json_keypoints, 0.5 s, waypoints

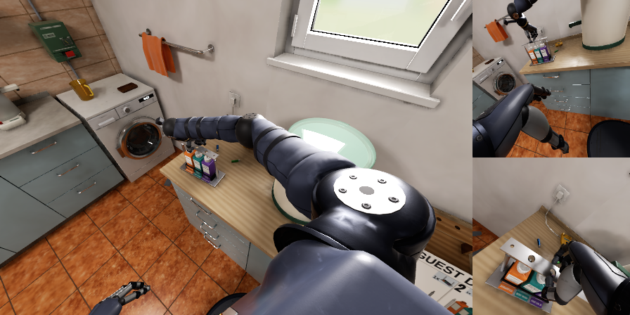R 683 -348 183, 5 1 -100, 23 -97 1, 16, tips 17 25 108, 17 67 108, 6 45 63, -10 43 56, -22 42 51. L 303 120 146, -18 -29 -94, -66 74 -10, 96, tips 15 12 123, 21 -106 124, 4 -106 125, -13 -107 122, -28 -104 102. Base. Head -44 47. Camera 108 -55 777, 49 -47 -73, -69 -72 0
{"right": {"points": [676.9, -349.0, 302.5, 679.1, -330.8, 182.5, 687.2, -365.9, 182.7], "thumb": [16.8, 25.1, 107.6], "index": [17.2, 67.3, 107.8], "middle": [6.1, 45.1, 63.1], "ring": [-10.4, 43.0, 55.9], "little": [-22.4, 42.3, 51.0]}, "left": {"points": [324.5, 154.9, 258.9, 264.9, 163.4, 140.0, 341.9, 77.4, 151.8], "thumb": [15.0, 12.0, 123.1], "index": [21.1, -105.7, 124.2], "middle": [4.0, -106.2, 125.3], "ring": [-12.5, -106.9, 121.5], "little": [-28.1, -104.4, 102.2]}, "base": [0.0, 0.0, 0.000], "head": [-0.766, 0.821]}

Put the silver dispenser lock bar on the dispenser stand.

{"right": {"points": [677.3, -350.6, 290.7, 680.8, -338.2, 171.0, 685.9, -358.3, 170.8], "thumb": [17.6, 35.7, 103.8], "index": [19.0, 57.1, 103.1], "middle": [6.1, 45.1, 63.5], "ring": [-10.7, 43.3, 56.3], "little": [-21.9, 41.8, 51.4]}}
